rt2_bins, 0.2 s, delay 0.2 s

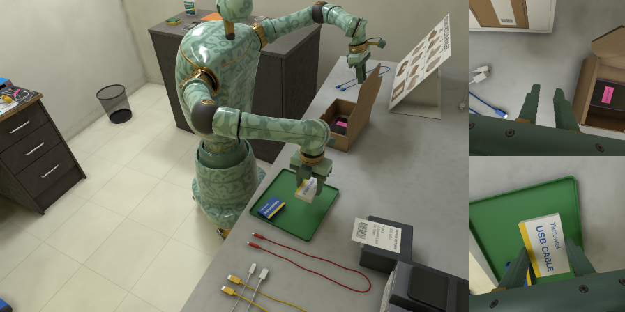R 595 -389 73, 0 0 -100, 99 -12 0, 53. L 612 213 129, 26 -4 -97, -15 -99 0, 22. Base. Camera 782 -1042 814, -42 62 -66, 87 48 -11

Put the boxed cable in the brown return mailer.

0 121 170 136 128 128 127 150 128 128 128 128 128 128 203 128 128 128
